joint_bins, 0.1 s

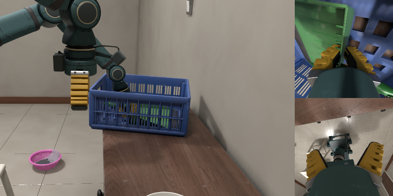R joints -11 18 2 112 -24 57 27, 480 -144 292, 0 0 -100, 0 -100 0, 87. L joints 24 52 0 81 -22 23 -115, 653 399 38, 33 -2 -94, -91 26 -32, 2. Torso joints 121. Camera 520 -802 522, 16 93 -32, 99 -15 6

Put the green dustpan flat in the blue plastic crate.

128 128 128 128 128 128 128 254 128 128 128 128 128 128 128 69 128
